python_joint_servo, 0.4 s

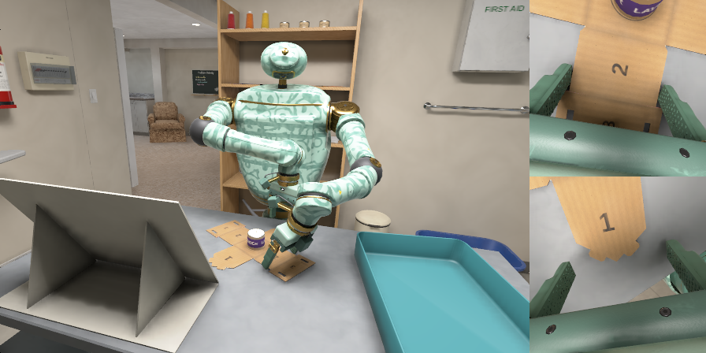R joints 93 -5 -99 86 -126 97 -87, 401 101 45, 0 0 -100, -49 -87 0, 102. L joints 71 20 -57 58 119 -113 -53, 568 126 18, -23 -37 -90, -86 51 0, 97. Torso joints 284. Base. Camera 1225 258 441, -92 -26 -29, -28 96 3
right.servo_j([1.622, -0.095, -1.735, 1.507, -2.198, 1.698, -1.523])
right.gripper.move(0.102)
left.servo_j([1.233, 0.346, -1.002, 1.011, 2.076, -1.980, -0.921])
left.gripper.move(0.097)
torso.move(0.284)
base.move(0.000, 0.000, 0.000)

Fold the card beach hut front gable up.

right.servo_j([1.564, -0.120, -1.746, 1.385, -2.221, 1.669, -1.577])
left.servo_j([1.221, 0.367, -0.995, 1.020, 2.078, -1.981, -0.936])
left.gripper.move(0.095)
base.move(0.000, 0.000, -0.001)
